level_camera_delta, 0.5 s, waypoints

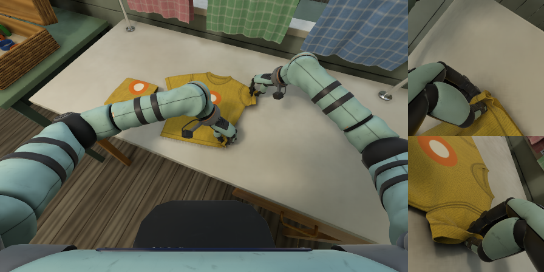R 201 497 450, -1 100 1, -65 -1 76, 0, tips 13 39 101, 19 49 105, 4 47 104. L 64 499 248, 0 100 0, -98 0 21, 0, tips 13 -38 101, 16 -50 104, 4 -47 104. Base. Head 0 54. Camera 1350, 0 88 47, 100 0 0

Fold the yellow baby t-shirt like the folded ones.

R496470501500500500501t504523487i497479490m500492496 L509492498500500500500t504478487i501519491m501507496 B500500500 E500499
